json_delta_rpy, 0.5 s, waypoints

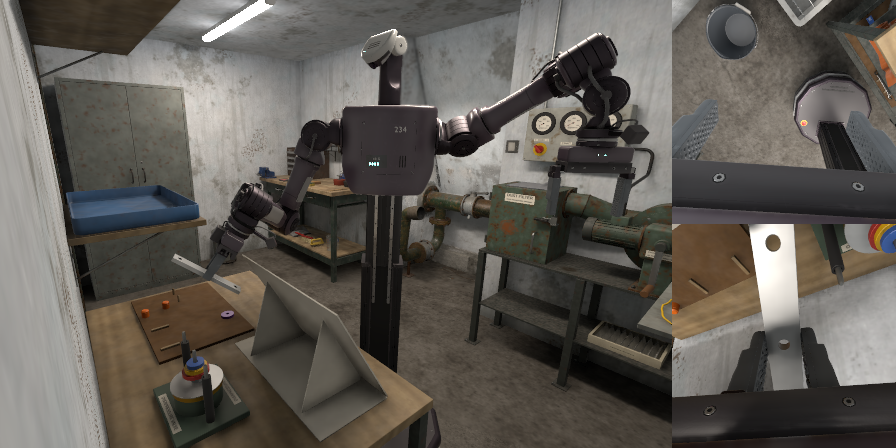R 463 -435 1077, 20 -55 -81, 93 36 -1, 28. L 500 376 1266, 0 0 -100, 0 -100 0, 110. Base. Camera 1223 -33 1410, -96 -11 -25, -12 99 0

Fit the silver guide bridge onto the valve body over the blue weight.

{"right": {"position": {"x": 100.3, "y": 16.0, "z": -44.4}, "rotation": {"roll": 20.6, "pitch": 7.2, "yaw": -25.9}, "grip": 0.00}, "left": {"position": {"x": 0.4, "y": 0.1, "z": -0.3}}, "base": {"forward": -0.1, "left": 0.0, "turn_left": 0.0}}
